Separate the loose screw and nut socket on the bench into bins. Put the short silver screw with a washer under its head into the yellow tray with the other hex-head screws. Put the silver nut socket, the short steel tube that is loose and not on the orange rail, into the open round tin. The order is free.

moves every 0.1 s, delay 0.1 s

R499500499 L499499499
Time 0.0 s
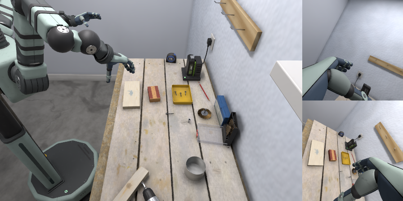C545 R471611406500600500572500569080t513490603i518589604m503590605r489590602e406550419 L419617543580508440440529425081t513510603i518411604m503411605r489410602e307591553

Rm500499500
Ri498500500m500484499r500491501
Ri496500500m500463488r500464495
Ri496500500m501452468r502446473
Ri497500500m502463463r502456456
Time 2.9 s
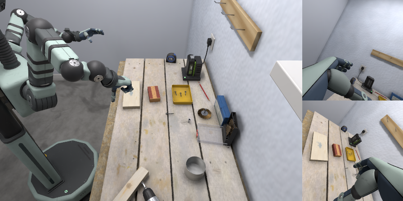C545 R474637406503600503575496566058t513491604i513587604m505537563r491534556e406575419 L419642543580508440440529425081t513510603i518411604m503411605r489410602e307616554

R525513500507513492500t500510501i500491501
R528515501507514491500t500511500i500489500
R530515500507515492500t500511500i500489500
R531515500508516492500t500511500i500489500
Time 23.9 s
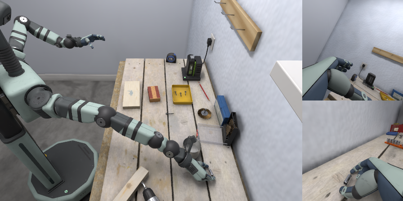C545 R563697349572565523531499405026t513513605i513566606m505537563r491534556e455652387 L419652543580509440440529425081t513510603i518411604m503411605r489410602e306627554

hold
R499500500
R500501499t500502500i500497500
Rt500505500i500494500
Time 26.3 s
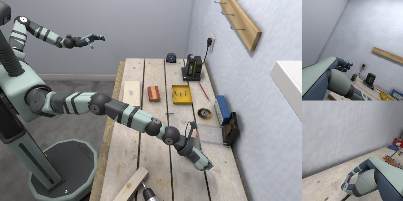C545 R557677352555581519547489413011t513521605i513553606m505537558r491534551e452633390 L419652543580509440440529425081t513510603i518411604m503411605r489410602e306627554

R491491518489491511500
R490494519489491510500
R490496520489491510500
R491497520489491511500
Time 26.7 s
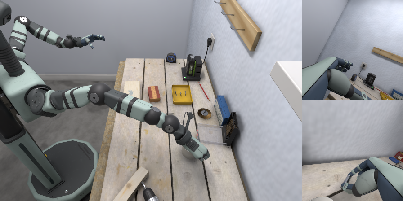C545 R554675360540591512559484421011t514521605i513553606m505537558r491535551e452627398 L419652543580509440440529425081t513510603i518411604m503411605r489410602e306627554

R492498520489491511500
R491499520489491510500
R491501520489492510500
R491504520490492510500
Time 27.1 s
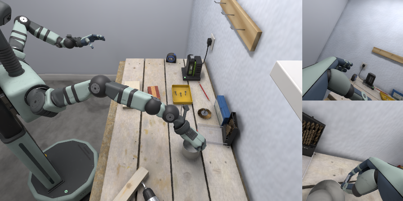C545 R550675368524597501572483433011t514521605i513553606m505537558r491535551e451625406 L419652543580509440440529425081t513510603i518411604m503411605r489410602e306627554

R492506518491493509500t499504499
R493506514493495507500
R495504509496496504500
R497502504498498502500
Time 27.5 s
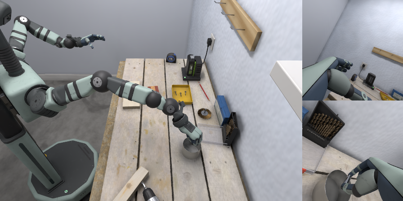C545 R548678374514599492579484441011t513520604i513553606m505537558r491535551e452625412 L419652543580509440440529425081t513510603i518411604m503411605r489410602e306627554

R497500501
hold
R499498500
hold
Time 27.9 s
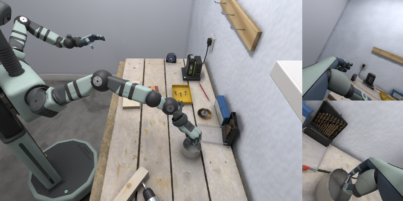C545 R547678374513599491580484441011t513520604i513553606m505537558r491535551e452625413 L419652543580509440440529425081t513510603i518411604m503411605r489410602e306627554

hold
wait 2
R499508500
R501517501
R501519501e506515504
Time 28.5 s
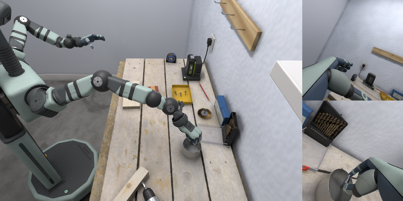C545 R548681375513599491580484441011t513520604i513553606m505537558r491535551e452627413 L419652543580509440440529425081t513510603i518411604m503411605r489410602e306627554

R500517501
R499515500
R498513499t501504499i501497499
R498507500t500501500i500499500
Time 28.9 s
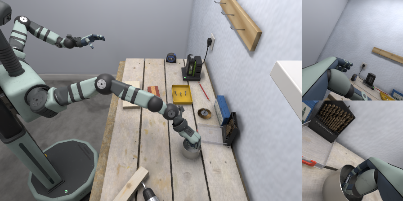C545 R548689375513599491580485441011t513520604i513553606m505537558r491535551e454632414 L419652543580509440440529425081t513510603i518411604m503411605r489410602e306626554

Rt500499500i500501500
hold
R498499500t500499500i500501500
Rt500499500i500501500
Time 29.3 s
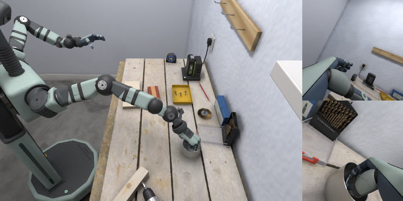C545 R548691375513599491579485441013t513519605i513554606m505537558r491535551e454632414 L419652543580509440440529425081t513510603i518411604m503411605r489410602e306626554

Rt500496500i500503500
Rt500496500i500503500
hold
Rt500497500i499503500
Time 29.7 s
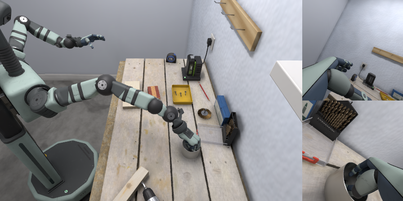C545 R548691375513599491580485441016t513517604i513555606m505537558r491535551e454632414 L419652543580509440440529425081t513510603i518411604m503411605r489410602e306626554

Ri499504500
Rt500496500
Ri499505500
Ri499506500
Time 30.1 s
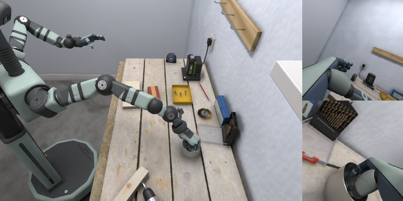C545 R548691375513599492580485441015t513517604i513554605m505537558r491535551e454632414 L419652543580509440440529425081t513510603i518411604m503411605r489410602e306626554

Rt500495500i499507501
Ri499508501
Rt500494500i499509501
hold
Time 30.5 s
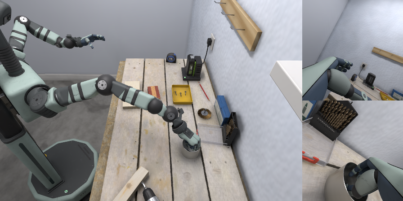C545 R548691375513599492580485441015t513518604i513555605m505537558r491535551e454632414 L419652543580509440440529425081t513510603i518411604m503411605r489410602e306626554

Rt500493500i499509501
Rt500492500
Ri499510501
Rt500491500
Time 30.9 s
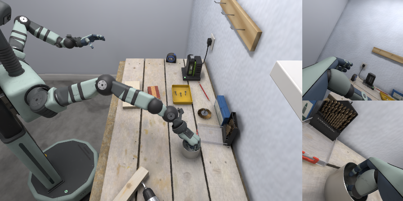C545 R548691375513599492580485441015t513518604i513555605m505537558r491535551e454632414 L419652543580509440440529425081t513510603i518411604m503411605r489410602e306626554

Ri499510501
Rt500490500i499511500
hold
Rt499489500i499511500
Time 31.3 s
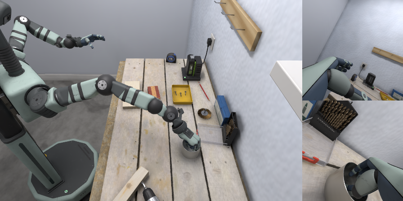C545 R548691375513599492580485441015t514518604i513555605m505537558r491535551e454632414 L419652543580509440440529425081t513510603i518411604m503411605r489410602e306626554

Ri499513501
Rt499488500
Ri498514501
Rt499499500i499503500m500500505r500499505
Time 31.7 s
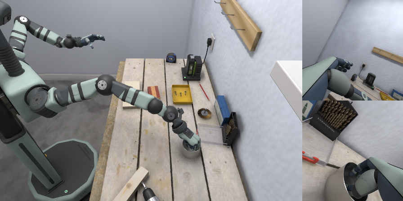C545 R548691375513599492580485441016t513517604i513555605m505537558r491535551e454632414 L419652543580509440440529425081t513510603i518411604m503411605r489410602e306626554

R498501502t499505500i500498500
R498503500t499506500i500497500
R498503492t500505500
R499500483t500505500
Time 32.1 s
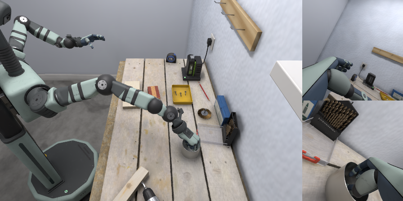C545 R548692375513599491580485441010t512522604i513554605m505536562r491534555e454632414 L419652543580509440440529425081t513510603i518411604m503411605r489410602e306626554

R499499478t501503499i501496499
R498499477t502519493i504480492m500500498r500500498
R498498478t504531485i507469483m500500497
R498498478t504529486i505473484r500500497
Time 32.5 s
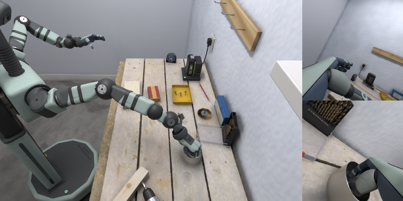C545 R548692364513599492580485441000t513534601i517541602m505537561r491534554e455634407 L419652543580509440440529425081t513510603i518411604m503411605r489410602e306626554

R498499478t503520490i502483489m500500497
R499499479t503491504i498513505m500500503r500500502
R499498479t504488505r500500502
R498497480t504487505i498516506r500500503
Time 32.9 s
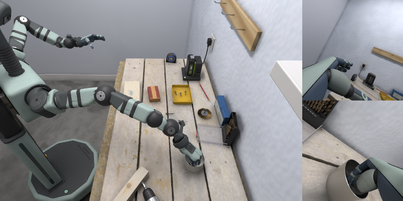C545 R548692356513599492580485442000t508536601i515540602m505536560r491534554e455636399 L419652543580509440440529425081t513510603i518411604m503411605r489410602e306626554

R497494486i499508502
R498489493t501498500
R498482498
R496477500i499500500
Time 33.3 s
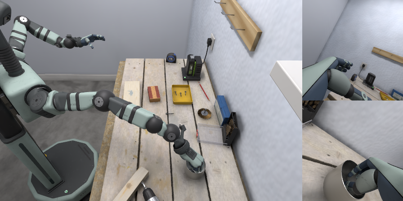C545 R547689351513599492580485442005t512526604i514552606m505537563r491534556e454635395 L419652543580509440440529425081t513510603i518411604m503411605r489410602e306627554

R495470502
R495468503
R495474504
R495482505
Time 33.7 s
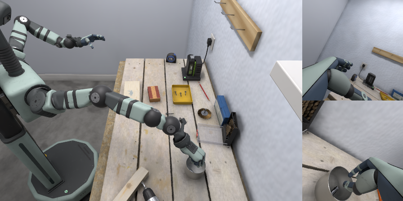C545 R546677351513599492580485441005t512527604i513552606m505537563r491534556e452629396 L419652543580509440440529425081t513510603i518411604m503411605r489410602e306627554

R497491503
hold
hold
R498499500
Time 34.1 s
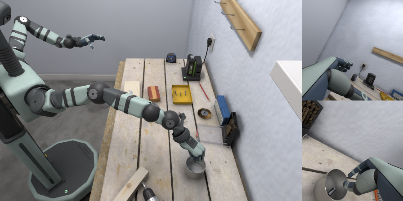C545 R545674352513599491580485441005t512527604i513552606m505537563r491534556e451627397 L419652543580509440440529425081t513510603i518411604m503411605r489410602e306626554

hold
hold
Rt500495501i499507501
Rt500482502i499520501
Rt500470501i499531499
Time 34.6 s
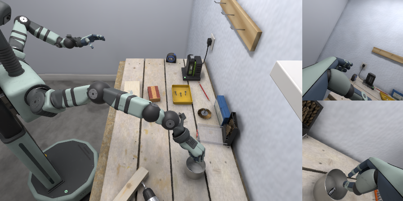C545 R545674352513599491580485441009t512524605i512556606m505537563r491534556e451627397 L419652543580509440440529425081t513510603i518411604m503411605r489410602e306626554

Rt500469498i500530497
Rt501478497i501519497
hold
hold
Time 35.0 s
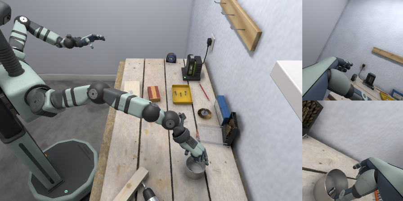C545 R545674352513599491580485441057t513492604i512588604m505537563r491534556e451627397 L419652543580509440440529425081t513510603i518411604m503411605r489410602e306626554

hold
hold
R496498510501502497500t500502501i500493502
R493498521502504494500t500505501i500489498
R489496532502507492500t500508500i500487493
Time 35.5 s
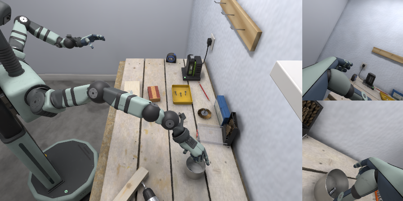C545 R545674355516598493578483440058t513490604i513585605m505537563r491534556e450623403 L419652542580509440440529425081t513510603i518411604m503411605r489410602e306626554

R486496540502510491500t500510495i500489488e490485552
R484497546503511490500t499510494i500491489
R484498548504511490500t499507494i500491493
R484499548504512492500i501490497
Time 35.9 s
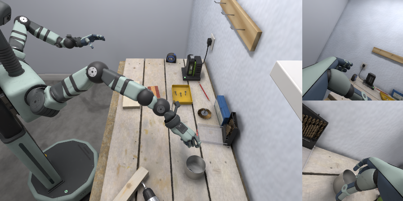C545 R540672374529595493565475428034t512506603i513569593m505537563r491534556e445616426 L419652543580509440440529425081t513510603i518411604m503411605r489410602e306627554

R485500549504512494500t501498491i501490499
R485502550504512496500t499500489
R485503549504513498500t500505491i500495500
R486505548504513502500t501508494i501496500
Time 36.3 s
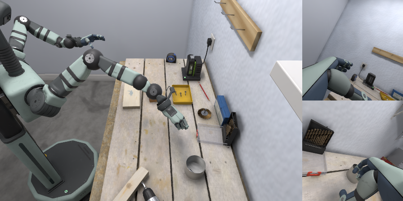C545 R534673396536593492548474416029t512506595i514559591m505537563r491534556e437616442 L419652543580509440440529425081t513510603i518411604m503411605r489410602e306627554

R487507548505513505500t501510497
R488509546506512508500t501511499i500498500
R489510544506512511500t501510500i499500500
R490512540506512512500t500504499i501493498m500500499r500500499
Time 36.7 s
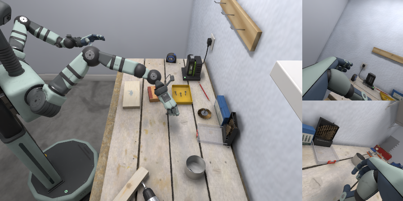C545 R529676417526596493532484407015t513518590i515555591m505537563r491534556e436620448 L419652543580508440440529425081t513510603i518411604m503411605r489410602e306626554

R491514536506512512500t500498500i500499500
R493518526505510512500t500499500
R496521516504509512500t501503500
R498519507504507509500t501504500r500500501
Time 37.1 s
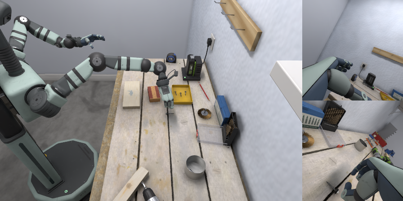C545 R526684432508600497518496402013t514520590i515554591m506537562r491534555e443631446 L419652543580508440440529425081t513510603i518411604m503411605r489410602e306626554

R499514500503504506500t501506498i501495498r501500500
R498506499501502503500t500501500i500501500r500500501
R498501499
Rt500499501m500500501
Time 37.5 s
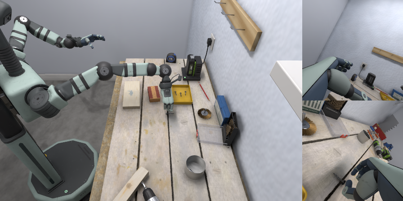C545 R525689433500600500512500401008t515524590i515553591m506537562r492534555e447636443 L419652543580509440440529425081t513510603i518411604m503411605r489410602e306626554

hold
hold
hold
R498500498
hold
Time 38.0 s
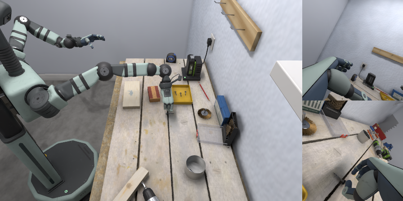C545 R525689432500600500512500401009t515524590i515555591m506537563r491534556e447636443 L419652543580509440440529425081t513510603i518411604m503411605r489410602e306626554

R499500499
R499499499
hold
hold
R499509498500498500500
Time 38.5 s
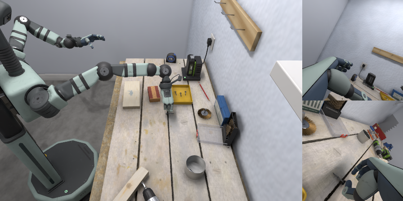C545 R525689432500600500512500401009t515524590i515555591m506537563r491534556e447636443 L419652543580509440440529425081t513510603i518411604m503411605r489410602e306626554

R500518498500497500500
R500520498500497500500
R500517498500498500500
R499513498
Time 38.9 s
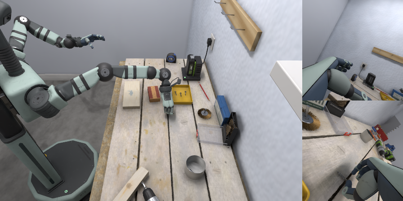C545 R526696432500600500516500401009t515524590i515555591m506537563r491534556e447638444 L419652543580509440440529425081t513510603i518411604m503411605r489410602e306626554

R498511498
R498506499
hold
hold
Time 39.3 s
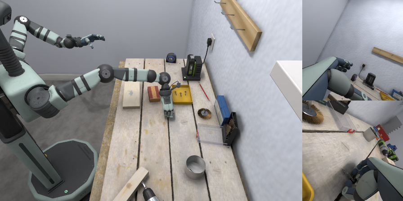C545 R526700432500600500516500401009t515524590i515555591m506537563r491534556e447639444 L419652543580509440440529425081t513510603i518411604m503411605r489410602e306626554

hold
Rt500503500i500497500
Rt500505500i500495500
hold
Ri501495500
Ri501495500
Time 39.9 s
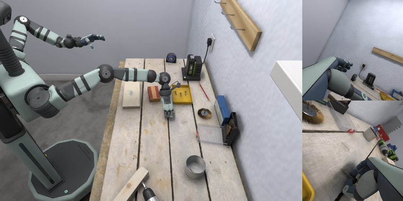C545 R526700432500600500516500401003t515528590i515551591m506537563r491534556e447639444 L419652543580509440440529425081t513510603i518411604m503411605r489410602e306626554

Rt500501500i501495500
Rt500502500i500495500
Rt500503500i500495500
Rt500504500
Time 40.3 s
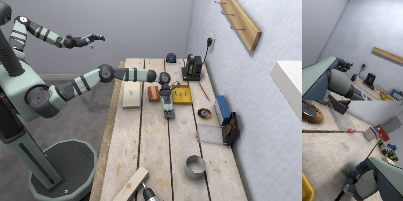C545 R526700432500600500516500401000t515530591i516545592m506537563r491534556e447639444 L419652543580509440440529425081t513510603i518411604m503411605r489410602e306626554

Rt500500499i500499500
Rt500502498i500498498m500500499r500500499
Rt501503497i501496497m500500497r500500497
R499498499t501504498
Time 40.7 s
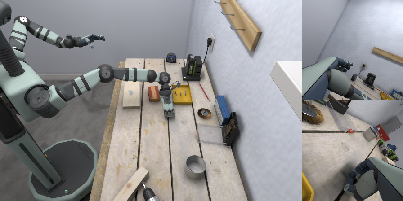C545 R526700432500600500516500401000t514530590i516544592m506537562r491534555e447639444 L419652543580509440440529425081t513510603i518411604m503411605r489410602e306626554

R498494499m500500497
R498491499500499500500m500500497r500500498
R499490500500498499500r500500498
R499490500500496498500m500500497r500500498
